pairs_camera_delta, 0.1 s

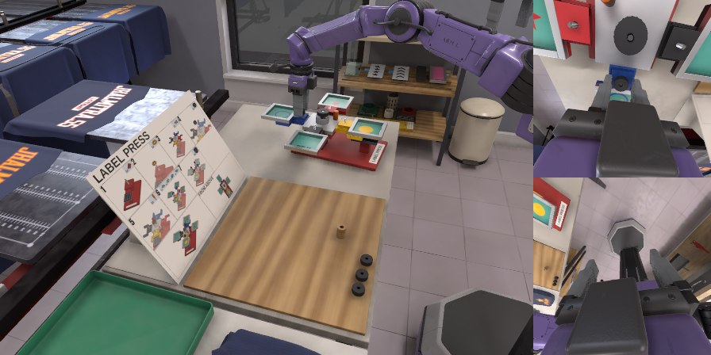R 626 -400 1022, 4 81 59, 93 -24 27, 94. L 110 -221 1262, 4 81 59, -45 54 -71, 36. Base. Camera 693, -4 -81 -59

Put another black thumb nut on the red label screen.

R: position x=+0 y=+0 z=+0 | L: position x=-1 y=-23 z=-27 rotation rx=-0.1 ry=-1.6 rz=-1.2 grip=+4 | base forward=+0 left=+0 turn_left=+0.0
